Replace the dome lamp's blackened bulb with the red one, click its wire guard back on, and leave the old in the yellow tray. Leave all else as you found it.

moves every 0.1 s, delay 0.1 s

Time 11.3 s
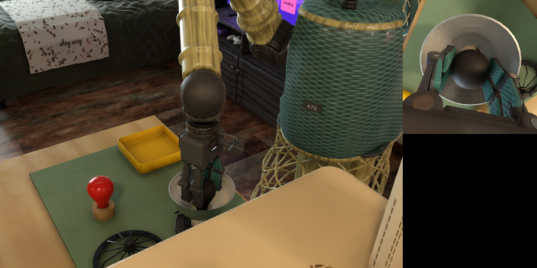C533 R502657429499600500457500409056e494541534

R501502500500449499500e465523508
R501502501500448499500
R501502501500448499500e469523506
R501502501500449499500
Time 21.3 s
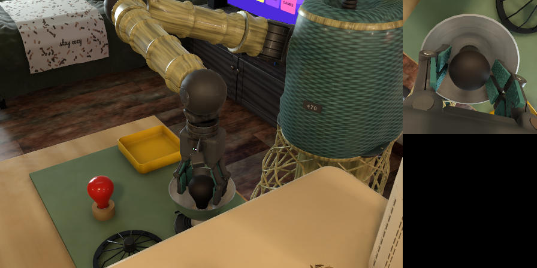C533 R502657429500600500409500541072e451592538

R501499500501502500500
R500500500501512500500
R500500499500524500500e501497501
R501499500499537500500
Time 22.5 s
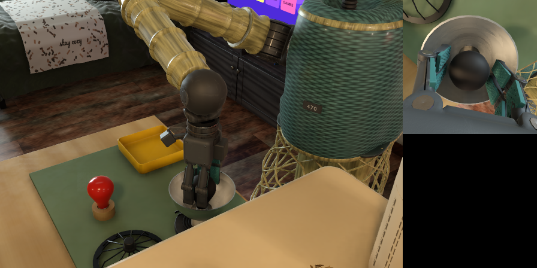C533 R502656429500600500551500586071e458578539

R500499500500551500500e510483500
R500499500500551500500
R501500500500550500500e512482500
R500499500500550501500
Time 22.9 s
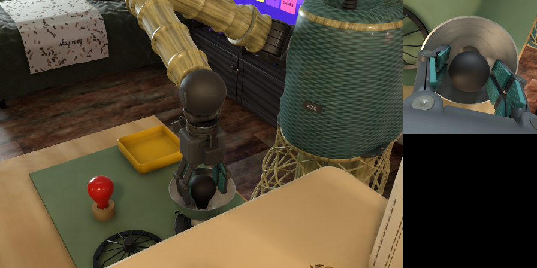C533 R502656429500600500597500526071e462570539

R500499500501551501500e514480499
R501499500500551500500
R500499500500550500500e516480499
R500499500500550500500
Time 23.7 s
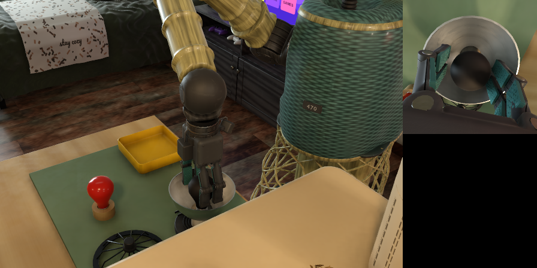C533 R502656429500600500528500404071e480551538

R500500500500551500500e526480495
R500499500500550500500
R501499500500550500500e531480493
R501499500501550500500
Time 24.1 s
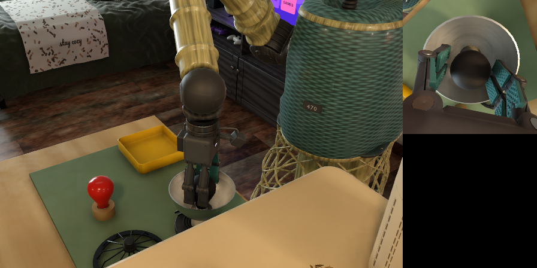C533 R502656429500600500453500412071e492542535

R500499500501549500500e534482491
R500499500500541501500
R500500500500530501500e521491495
R500500500500516500500
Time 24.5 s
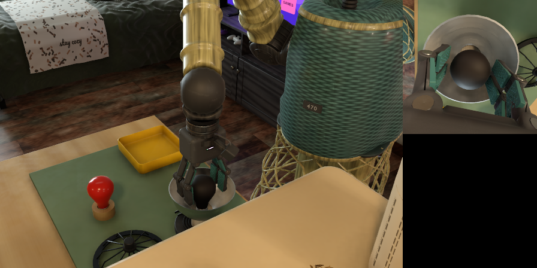C533 R502656429500600500410500456071e505536532

R500500500500505500500
hold
hold
hold
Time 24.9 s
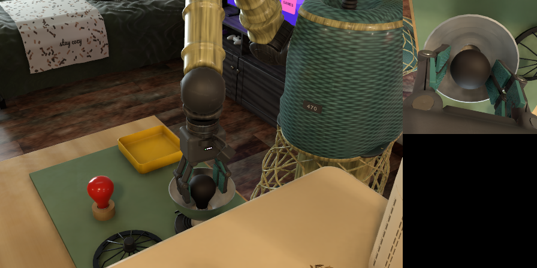C533 R502656429500600500408500460071e506535532

R500500500500500500483
R500500500
hold
hold
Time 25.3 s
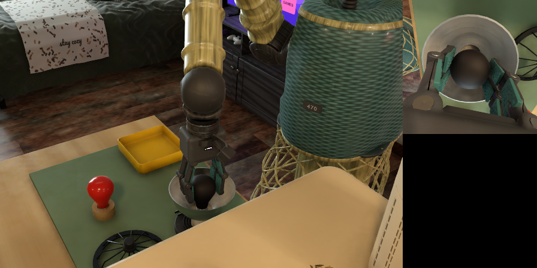C533 R502656429500600500408500460056e506535532

R501500500500498500500
R500501500500488500500
R500501500500476500500
R500502500500463500500e472513507
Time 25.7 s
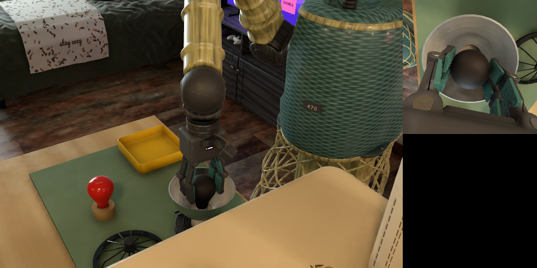C533 R502656429500600500417500444056e503537532

R500502500500453499500
R500502500500449499500e463520508
R501502500500449500497
R501502500500449500500e467523507
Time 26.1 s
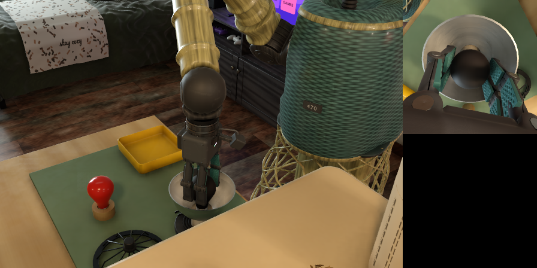C533 R502656429500600500467500406056e491542535

R501502500500448499500
R501502501500448499500e470525505
R501503501500449499500
R501503501500449499500e475524503
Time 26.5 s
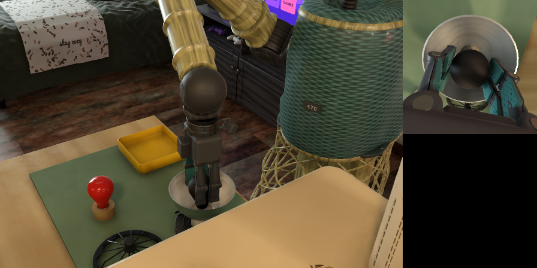C533 R502656429500600500550500414056e476554538

R501503501500449499500e476525503
R501503501500449499500
R501503501500448500500e480524502
R500503501500448500500
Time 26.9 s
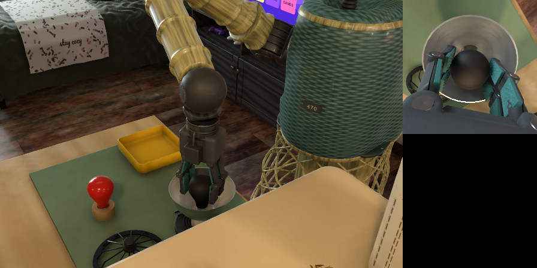C533 R502655429499600500596501473056e467564539

R500503501500449499500e482523502
R500503501500449499500
R500503501500448499500e484523501
R500503501500448499500
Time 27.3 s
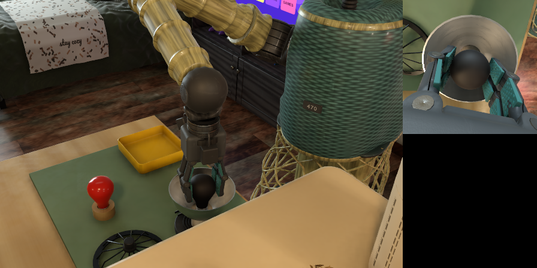C533 R502655429499600500588501548056e461572539

R500503501501449499500e487522500
R500503501501449499500
R499503501500449499500e489520500
R499503501500448499500
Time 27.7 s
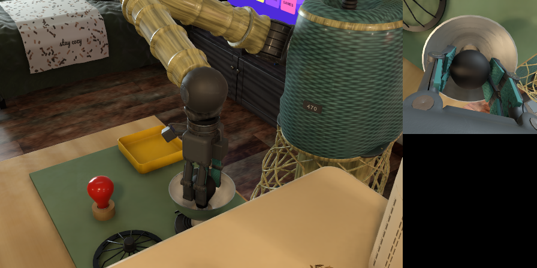C533 R502655429499600500539500592056e457578539

R499503501501448499500e490520499
R499503501501449500500
R499503501500449499500e492518499
R499503501501448499500e492519499
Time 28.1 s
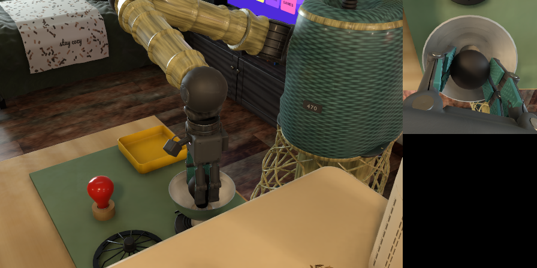C533 R502655429500600499454500589056e453587539

R499503500501450500500
R500503500500458500500e495514499
R500502500500469500500
R499496501501483500500
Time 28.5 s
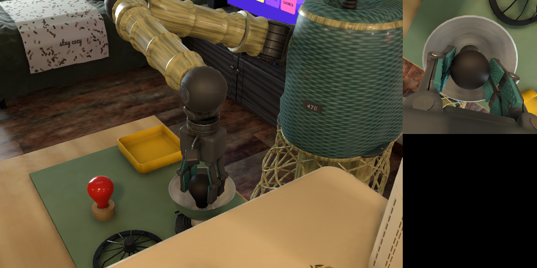C533 R502655429500600499411500546056e451592539

R500488500
R500482500500499500500
R500483500e501495501
R500491500
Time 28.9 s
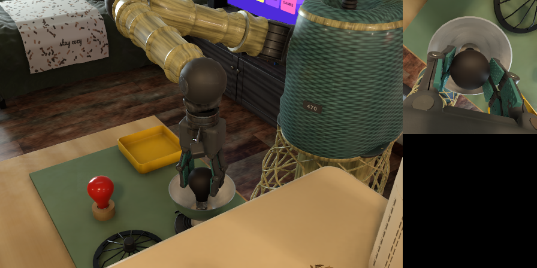C533 R502649429500600500409500541056e452590539

R500497500
hold
hold
R501490500500506500500
R500479501501513500500
